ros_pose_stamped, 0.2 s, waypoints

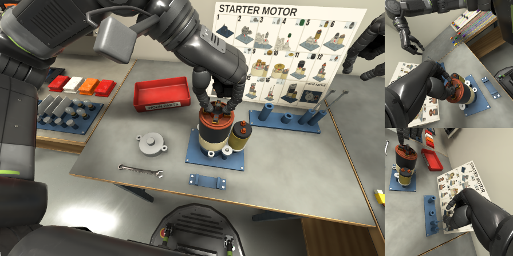R 462 -272 1063, 0 0 -100, 56 83 0, 7, tips 15 31 124, 16 62 126, 6 43 74, -10 41 66, -22 39 60. L 336 4 1045, 0 -6 -100, -4 100 -6, 7, tips 15 -31 125, 16 -63 126, 6 -44 74, -10 -41 66, -22 -39 60. Base. Camera 137 13 1270, 53 12 -84, 18 -98 -3
right_pose: {position: {x: 0.4621, y: -0.2721, z: 1.0634}, orientation: {x: 0.296, y: 0.955, z: 0.001, w: 0.000}}
right_gripper: {position: 0.0072}
right_thumb: {thumb_x: 0.0148, thumb_y: 0.0307, thumb_z: 0.1240}
right_index: {index_x: 0.0155, index_y: 0.0623, index_z: 0.1255}
right_middle: {middle_x: 0.0061, middle_y: 0.0434, middle_z: 0.0743}
right_ring: {ring_x: -0.0096, ring_y: 0.0407, ring_z: 0.0656}
right_little: {little_x: -0.0217, little_y: 0.0387, little_z: 0.0598}
left_pose: {position: {x: 0.3364, y: 0.0038, z: 1.0446}, orientation: {x: -0.022, y: 0.999, z: -0.031, w: 0.001}}
left_gripper: {position: 0.0070}
left_thumb: {thumb_x: 0.0150, thumb_y: -0.0311, thumb_z: 0.1247}
left_index: {index_x: 0.0157, index_y: -0.0628, index_z: 0.1256}
left_middle: {middle_x: 0.0061, middle_y: -0.0435, middle_z: 0.0741}
left_ring: {ring_x: -0.0098, ring_y: -0.0407, ring_z: 0.0658}
left_little: {little_x: -0.0215, little_y: -0.0388, little_z: 0.0598}
base: {forward: 0.0000, left: 0.0000, turn_left: 0.000}

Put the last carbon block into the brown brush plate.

right_pose: {position: {x: 0.4620, y: -0.2720, z: 1.0634}, orientation: {x: 0.296, y: 0.955, z: 0.001, w: 0.000}}
right_gripper: {position: 0.0076}
right_thumb: {thumb_x: 0.0148, thumb_y: 0.0308, thumb_z: 0.1240}
right_index: {index_x: 0.0154, index_y: 0.0622, index_z: 0.1255}
right_middle: {middle_x: 0.0061, middle_y: 0.0435, middle_z: 0.0745}
right_ring: {ring_x: -0.0100, ring_y: 0.0407, ring_z: 0.0652}
right_little: {little_x: -0.0215, little_y: 0.0387, little_z: 0.0598}
left_pose: {position: {x: 0.3361, y: 0.0041, z: 1.0378}, orientation: {x: 0.035, y: 0.999, z: -0.031, w: -0.004}}
left_thumb: {thumb_x: 0.0150, thumb_y: -0.0306, thumb_z: 0.1247}
left_index: {index_x: 0.0156, index_y: -0.0626, index_z: 0.1255}
left_middle: {middle_x: 0.0065, middle_y: -0.0437, middle_z: 0.0741}
left_ring: {ring_x: -0.0098, ring_y: -0.0407, ring_z: 0.0659}
left_little: {little_x: -0.0213, little_y: -0.0388, little_z: 0.0599}
